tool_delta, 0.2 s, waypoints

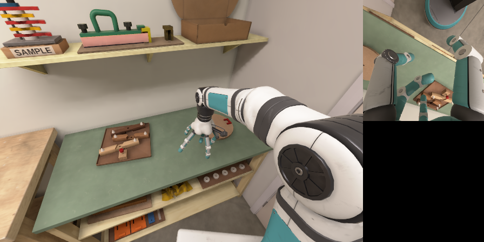R 95 530 469, 0 100 0, -100 0 8, 154, tips 0 -45 147, 80 -26 147, 69 95 130, -54 74 146, 13 4 123. Base. Camera 831, 0 65 76, 100 0 0

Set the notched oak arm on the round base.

R501500500500500500501t500500500i501500500m500500500r500500500l501500500 B520509529
